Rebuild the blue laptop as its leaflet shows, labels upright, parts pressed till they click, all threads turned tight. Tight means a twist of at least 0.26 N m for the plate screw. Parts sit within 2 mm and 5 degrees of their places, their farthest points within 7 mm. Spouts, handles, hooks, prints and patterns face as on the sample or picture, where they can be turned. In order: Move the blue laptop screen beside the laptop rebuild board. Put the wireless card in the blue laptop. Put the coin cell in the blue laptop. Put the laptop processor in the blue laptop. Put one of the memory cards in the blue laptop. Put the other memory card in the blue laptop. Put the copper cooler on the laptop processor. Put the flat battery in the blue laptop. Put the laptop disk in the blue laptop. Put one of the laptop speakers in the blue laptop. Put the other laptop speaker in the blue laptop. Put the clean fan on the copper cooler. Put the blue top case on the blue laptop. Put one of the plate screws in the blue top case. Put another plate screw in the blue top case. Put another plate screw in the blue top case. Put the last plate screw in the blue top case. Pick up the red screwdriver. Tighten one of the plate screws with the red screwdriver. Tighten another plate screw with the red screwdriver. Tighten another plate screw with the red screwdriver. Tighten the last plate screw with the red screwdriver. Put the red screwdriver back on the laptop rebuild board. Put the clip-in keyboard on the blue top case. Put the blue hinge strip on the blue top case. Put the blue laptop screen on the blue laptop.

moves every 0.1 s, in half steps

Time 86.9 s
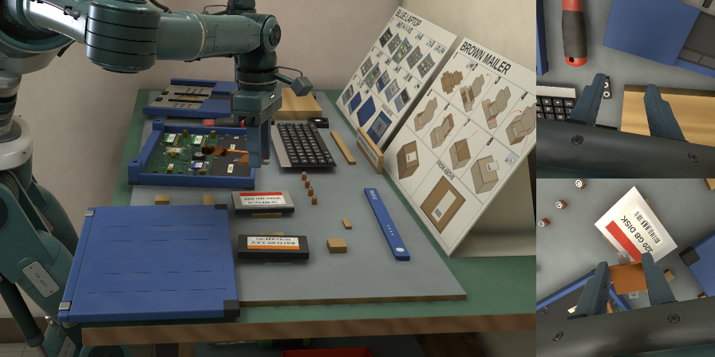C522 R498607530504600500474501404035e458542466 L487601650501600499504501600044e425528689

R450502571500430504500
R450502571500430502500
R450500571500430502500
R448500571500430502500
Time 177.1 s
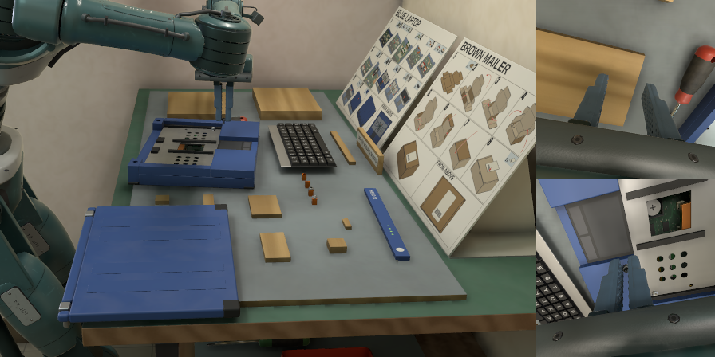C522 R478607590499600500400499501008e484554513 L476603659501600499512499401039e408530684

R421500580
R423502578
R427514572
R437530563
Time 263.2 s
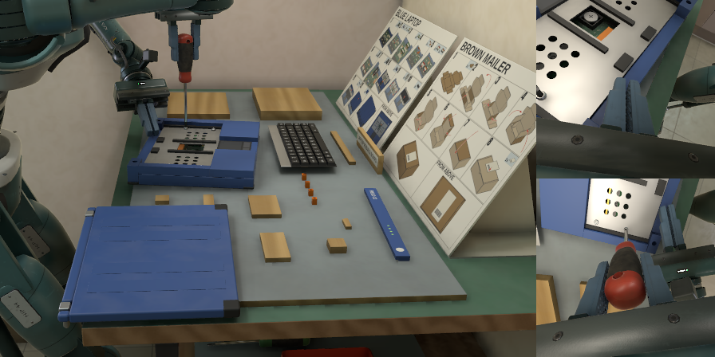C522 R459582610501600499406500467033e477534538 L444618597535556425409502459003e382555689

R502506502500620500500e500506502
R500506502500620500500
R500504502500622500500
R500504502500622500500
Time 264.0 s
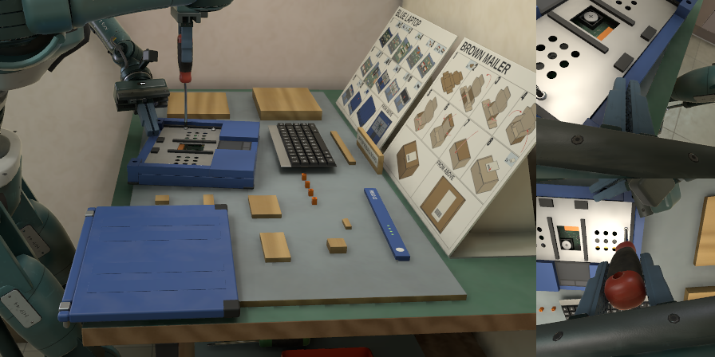C522 R459582610498600499485501599033e477533538 L444618597535556425409502459003e382554689

R502504502500622500500
R500504500500620498500
R500504500500620498500
R502504500500612500500
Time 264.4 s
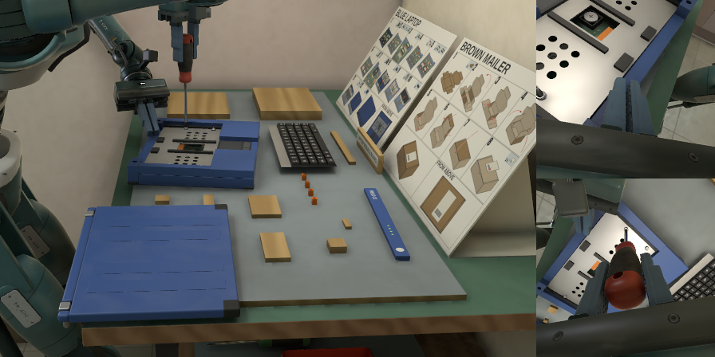C522 R459582610499600500567501574033e477531537 L444618597535556425409502459003e382554689

R502496500500568500500
R502490500500514500500
R500490500500456500500
R500494502500414500500
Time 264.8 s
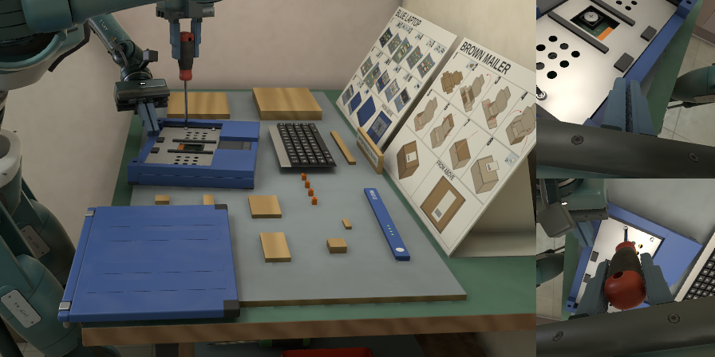C522 R459581610498600500578501563033e477530537 L444618597535556425409502459003e382554689

R500498502500394500500e499514506
R500500500500390500500
R500500500500390500500
R500500500498390500500
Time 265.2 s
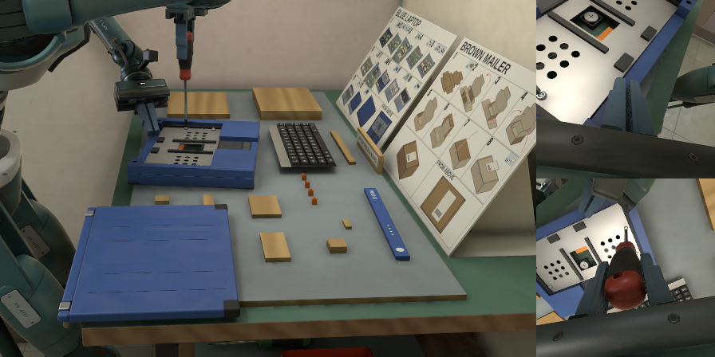C522 R459581610498600499510501600033e477532537 L444618597535556425409502459003e382554689

R500500500500390500500
R500500502500390500500
R502500500500390500500
R500500500500390500500
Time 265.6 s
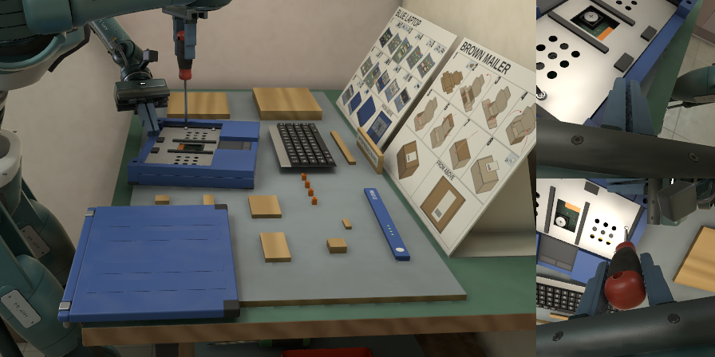C522 R459581610500600498434501576033e476533538 L444618597535556425409502459003e382554689

R500500500500390502500
R500500500500390502500
R502500500500390500500
R502500500500390500500
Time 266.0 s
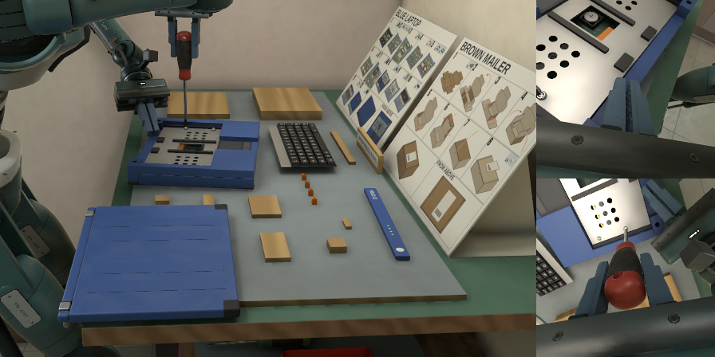C522 R459581610500600499401500514033e477534538 L444618597535556425409502459003e382554689

R502500500500390500500
R500500500500398500500
R500500500500436500500
R500500500500476500500
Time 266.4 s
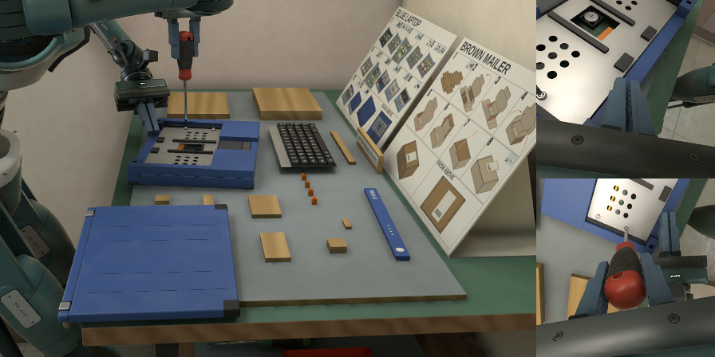C522 R459581610501600499419500441033e477535538 L444618597535556425409502459003e382554689

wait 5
R502500502
hold
hold
hold
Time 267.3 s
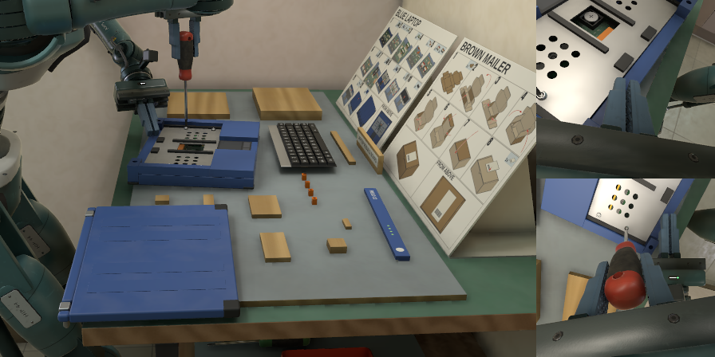C522 R459581610501600500420500440033e477535538 L444618597535556425409502459003e382554689

R500508498
R500514498500506500500
R500512500498540500500
R500506500498578500500
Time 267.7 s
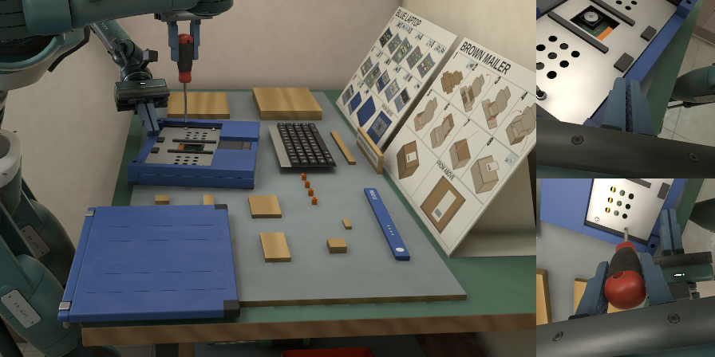C522 R459582610501600499410500456033e477535538 L444618597535557425409502459003e382554689

R502506500500598500500
R502506500500602500500
R502506500500602500500e500508502
R500506502498602500500
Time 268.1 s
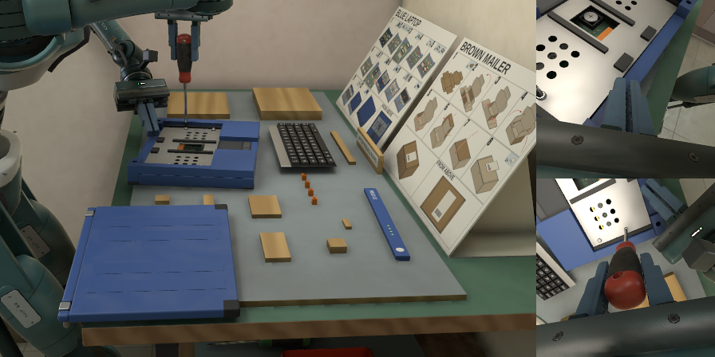C522 R459582610500600499404500528033e477535538 L444618597535556425409502459003e382555689

R502506502498604500500
R502506500500602500500
R502506500500602500500
R502506500500602500500
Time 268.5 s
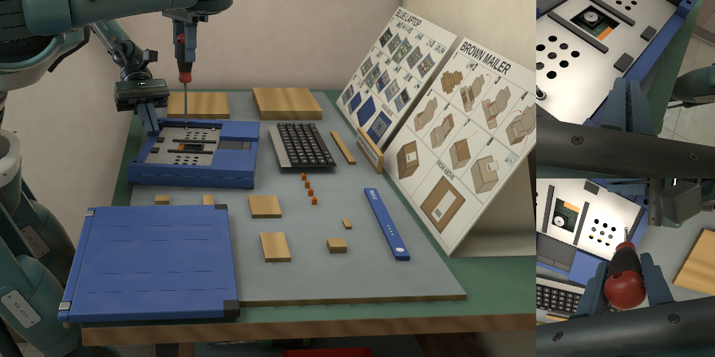C522 R459582610499600499449501586033e477535538 L444618597535556425409502459003e382555689

R502506500498602500500
R502506500498596500500
R502506500500562500500
hold
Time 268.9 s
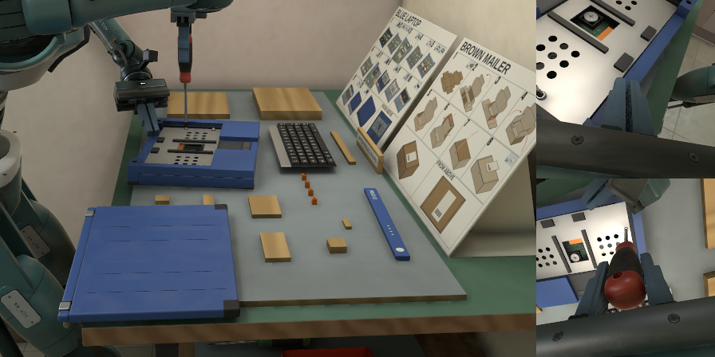C522 R459582610498600499500501600033e477534538 L444618597535556425409502459003e382555689

hold
hold
R502506500498510500500
R502506500498516500500
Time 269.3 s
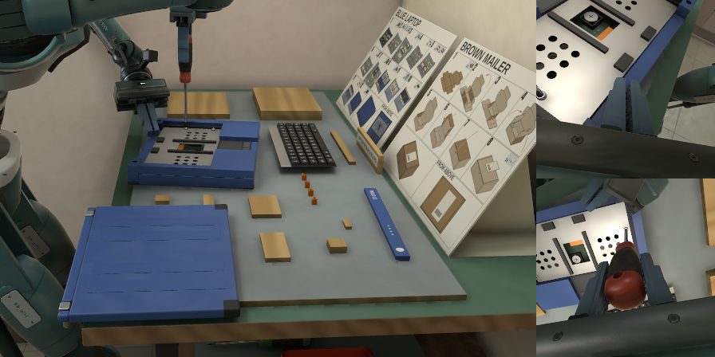C522 R459582610498600499504501600033e477534538 L444618597535556425409502459003e382555689

hold
hold
R502506500500506500500
R502506500500510500500
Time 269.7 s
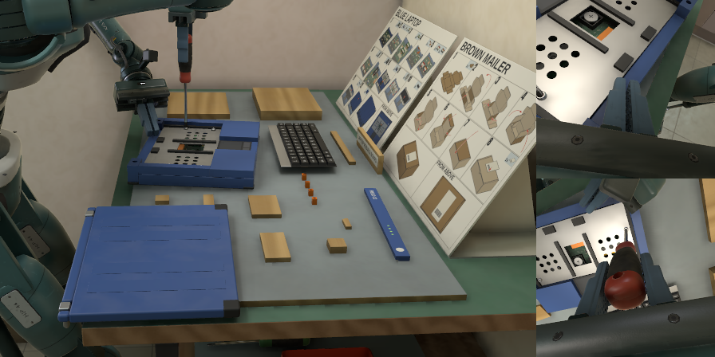C522 R459582610498600499508501600033e477534538 L444618597535556425409502459003e382555689

hold
hold
R502506500498510500500
R502506500500516500500
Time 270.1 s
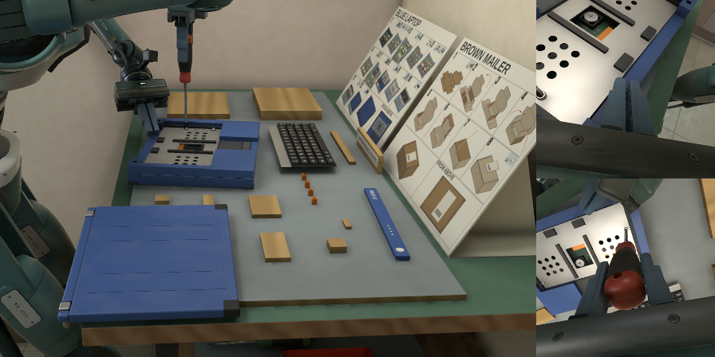C522 R459582610499600499513501599033e477533538 L444618597535556425409502459003e382555689

hold
hold
hold
R502506500498506502500
R502506500498510502500
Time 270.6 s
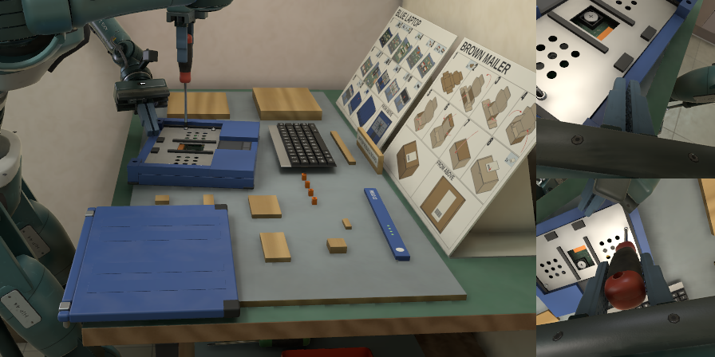C522 R459582610498600499516501599033e477533538 L444618597535556425409502459003e382555689

hold
hold
R502504500500494500500
R502502500500486500500
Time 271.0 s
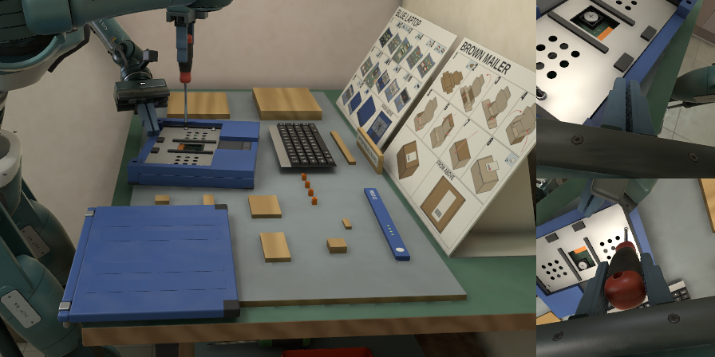C522 R459582610498600499516501599033e477533538 L444618597535556425409502459003e382555689

R502494500500488500500
R500486500
hold
hold
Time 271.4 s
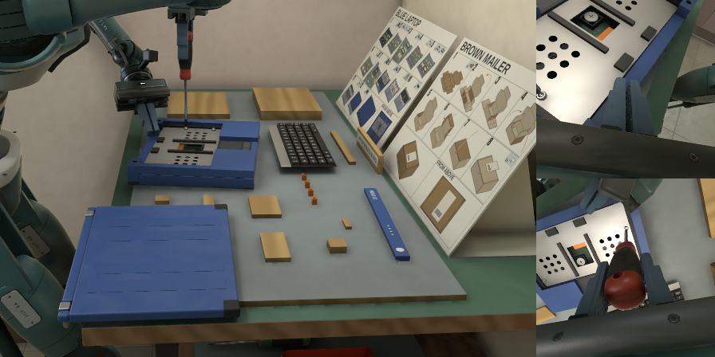C522 R459581610498600499511501599033e477533538 L444618597535556425409502459003e382555689

R502498502
hold
hold
R500502500
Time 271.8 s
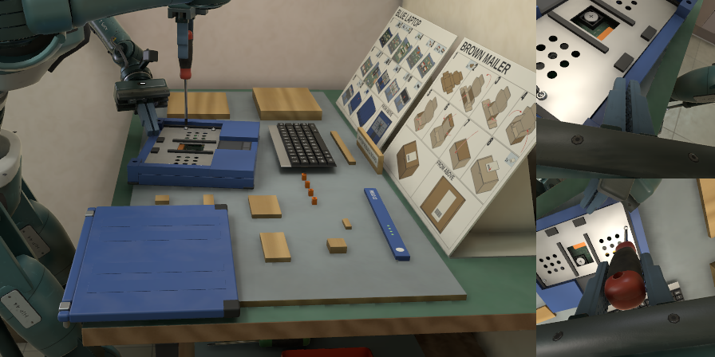C522 R459580610498600499511501599033e477532538 L444618597535556425409502459003e382555689

R500506500
R502510500
R502514500
hold
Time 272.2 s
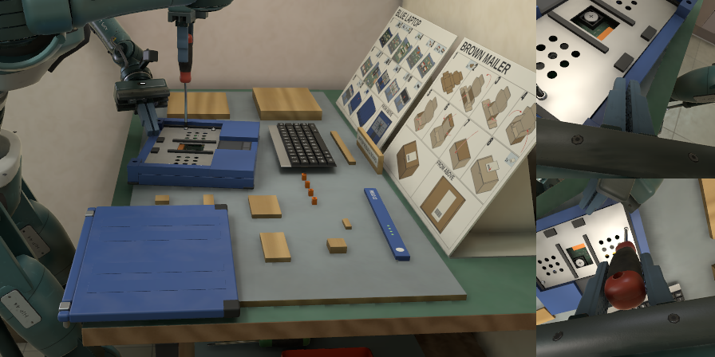C522 R459582610498600499511501599033e477533538 L444618597535556425409502459003e382555689

hold
R502504502500522500500
R502506502500540500500
R502506500500530500500
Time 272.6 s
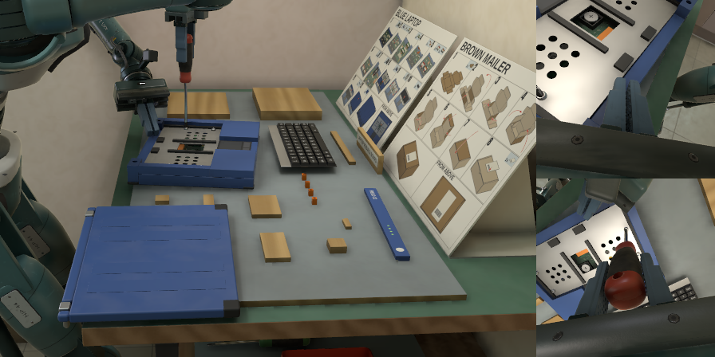C522 R459582610498600499527501596033e477533538 L444618597535557425409502459003e382555689

hold
hold
R502506502500508500500
R502506502500510500500
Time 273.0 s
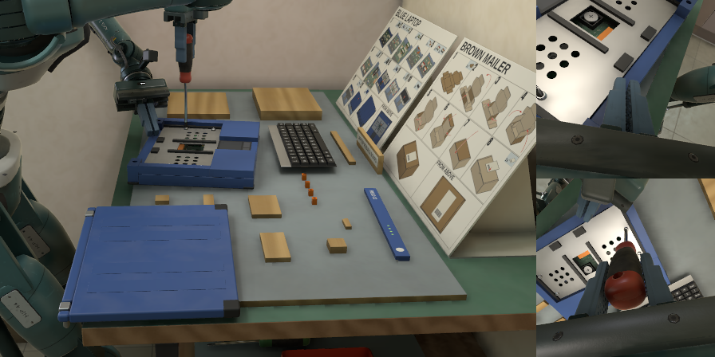C522 R459582610498600499529501596033e477533538 L444618597535556425409502459003e382555689

hold
hold
R502504500500498500500
R502502500500488500500
R502494500500486500500
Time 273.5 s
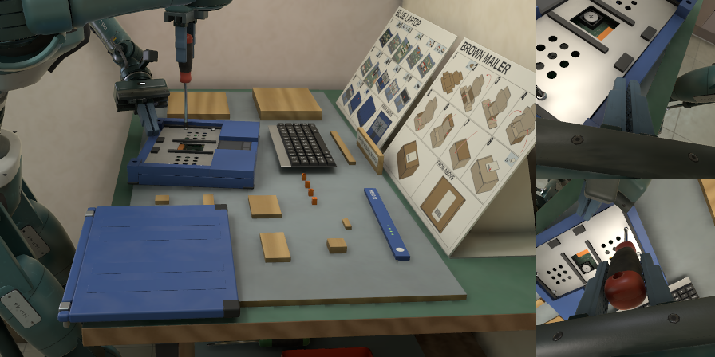C522 R459582610498600499524501597033e477533538 L444618597535556425409502459003e382555689

R502486502
R500486502
hold
R500500500
hold
